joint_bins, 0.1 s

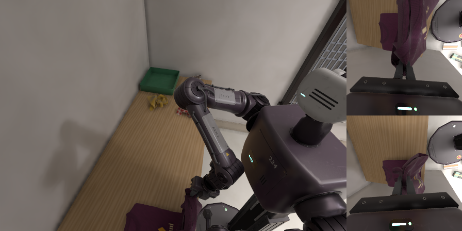R joints 114 -2 -118 128 -70 -9 144, 326 -30 336, 32 -11 -94, -89 30 -34, 10. L joints -18 -4 -7 137 -6 -100 81, 389 160 335, 32 -11 -94, -89 30 -34, 7. Torso joints 940. Base. Camera 478 271 1145, -10 -70 -70, -99 12 2

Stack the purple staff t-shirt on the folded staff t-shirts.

127 124 129 123 127 129 128 15 129 123 134 127 129 128 119 10 128 128 128 128
